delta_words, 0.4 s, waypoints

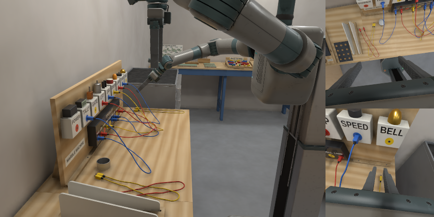R -152 424 1663, -70 71 6, 9 0 100, 24. L -18 127 892, 0 100 0, 8 0 100, 128. Base. Camera 583, 0 31 95, 100 -1 0

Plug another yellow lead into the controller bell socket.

R right 5 down 111 away 21 tipaway 0 L right 0 tipaway 0 B500500500
